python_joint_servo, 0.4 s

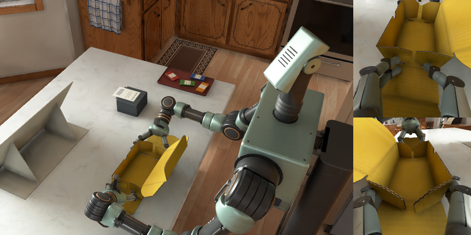R joints 23 9 66 76 -96 -3, 525 -98 960, -5 93 -37, 100 5 0, 126, tips 0 -82 142, 12 72 147, -12 69 146. L joints 16 9 88 59 -94 14, 520 116 960, 8 -76 -64, -99 -11 0, 48, tips 0 33 146, 12 -33 147, -12 -31 147. Torso joints 814. Base. Camera 58 787 2073, 27 -69 -67, -91 -41 4
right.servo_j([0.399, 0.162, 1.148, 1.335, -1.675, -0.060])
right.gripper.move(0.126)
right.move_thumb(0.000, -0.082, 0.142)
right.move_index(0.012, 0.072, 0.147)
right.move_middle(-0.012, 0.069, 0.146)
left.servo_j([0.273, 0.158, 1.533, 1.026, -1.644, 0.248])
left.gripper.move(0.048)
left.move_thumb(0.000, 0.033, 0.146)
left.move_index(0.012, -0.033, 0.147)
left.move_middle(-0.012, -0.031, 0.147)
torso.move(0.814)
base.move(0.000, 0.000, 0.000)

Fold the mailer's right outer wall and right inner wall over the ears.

right.servo_j([0.398, 0.162, 1.150, 1.334, -1.673, -0.060])
right.gripper.move(0.118)
right.move_thumb(0.000, -0.059, 0.151)
right.move_index(0.012, 0.052, 0.152)
right.move_middle(-0.012, 0.047, 0.150)
left.servo_j([0.280, 0.204, 1.554, 1.074, -1.660, 0.271])
left.gripper.move(0.082)
left.move_thumb(0.000, 0.054, 0.146)
left.move_index(0.012, -0.053, 0.147)
left.move_middle(-0.012, -0.053, 0.147)
